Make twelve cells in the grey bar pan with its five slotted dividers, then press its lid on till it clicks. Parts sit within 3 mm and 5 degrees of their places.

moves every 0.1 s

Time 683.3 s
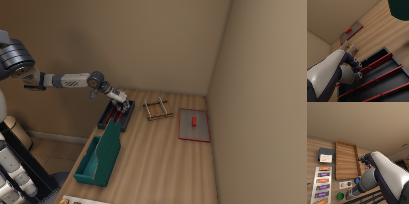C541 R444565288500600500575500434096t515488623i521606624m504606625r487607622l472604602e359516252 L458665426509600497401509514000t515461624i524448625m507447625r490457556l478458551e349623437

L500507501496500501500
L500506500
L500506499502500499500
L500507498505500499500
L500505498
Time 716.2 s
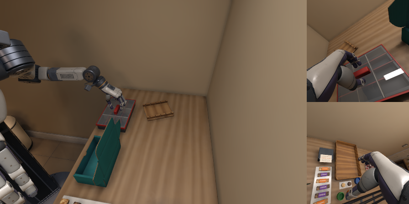C541 R444565288500600500575500434096t515488623i521606624m504606625r487607622l472604602e359516252 L450659428504599488401505512042t515482625i524424626m507424625r490459560l478460554e343614442

L505466499m500499500r500501505l500501504
L509462498l501501504e513494514
L512465498r500499503e518503509
L512471498r500500502l500500502e520511503
L510479498l500500501e518512500
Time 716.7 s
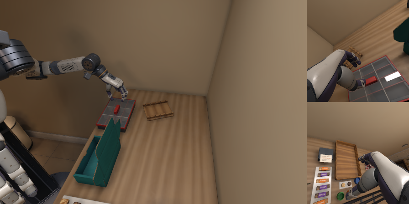C541 R444565288500600500575500434096t515488623i521606624m504606625r487607622l472604602e359516252 L454642427504599488401505512045t515483625i524423626m507423625r490460565l479461559e349613447

L507486498e513509499
L504493499e507505499
Le503502500
hold
hold
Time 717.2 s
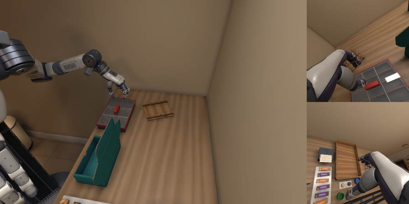C541 R444565288500600500575500434096t515488623i521606624m504606625r487607622l472604602e359516252 L456638427504599488401505512045t515483625i524423626m507423625r490460566l479461560e353616447

hold
hold
hold
hold
hold
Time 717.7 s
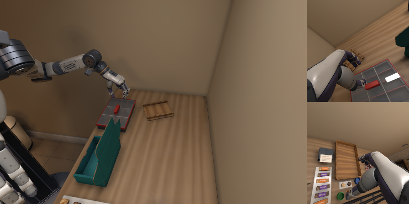C541 R444565288500600500575500434096t515488623i521606624m504606625r487607622l472604602e359516252 L456638427504599488401505512045t515483625i524423626m507423625r490460566l479461560e353616447

hold
hold
hold
hold
hold
